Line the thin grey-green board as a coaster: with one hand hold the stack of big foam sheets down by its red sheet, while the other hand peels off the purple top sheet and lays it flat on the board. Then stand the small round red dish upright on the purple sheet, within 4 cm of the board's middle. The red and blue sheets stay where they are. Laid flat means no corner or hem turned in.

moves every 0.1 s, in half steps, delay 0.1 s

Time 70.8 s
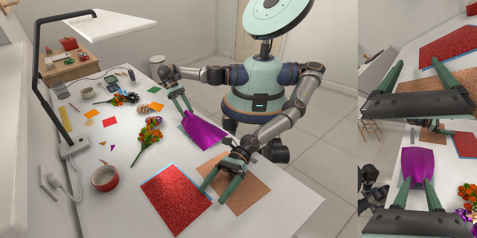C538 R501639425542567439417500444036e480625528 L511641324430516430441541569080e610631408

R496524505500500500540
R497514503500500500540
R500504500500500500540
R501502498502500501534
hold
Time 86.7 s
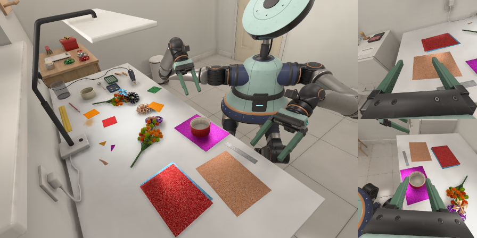C538 R508608423524565428405500468045e472620511 L554616343427541445446513583080e660623392

hold
hold
hold
hold
hold
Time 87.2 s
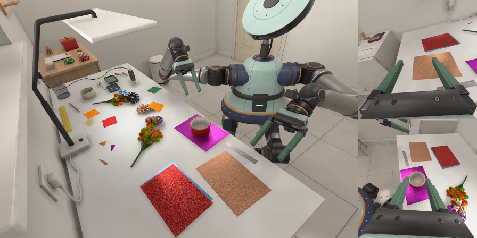C538 R508608423524565428405500468045e472620511 L554616343427541445446513583080e660623392

done
